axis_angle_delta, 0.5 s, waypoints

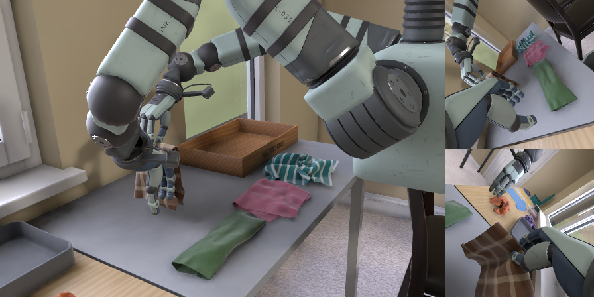R 563 130 926, 1 17 -99, 0 99 17, 0, tips 14 38 101, 19 51 105, 4 50 105, -11 47 103. L 394 300 901, 1 -5 -100, -35 94 -5, 40, tips 13 -14 105, 18 -66 106, 3 -66 105, -10 -66 102. Base. Camera -79 778 1223, 54 -77 -33, -82 -56 -4

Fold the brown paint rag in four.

right position: -0.2 1.6 0.3; rotation: 0.99 -0.10 0.01 1.4; gripper: 0.0; thumb: 0.1 1.4 -0.6; index: -0.1 -1.2 -0.4; middle: 0.0 -0.6 -0.3; ring: 0.0 -0.1 0.0
left position: -0.2 0.2 0.1; rotation: -0.45 -0.08 0.89 0.2; gripper: 4.0; thumb: 0.0 0.0 0.0; index: 0.0 0.0 0.0; middle: 0.0 0.0 0.0; ring: 0.0 0.0 0.0
base: 0.0 0.0 0.0
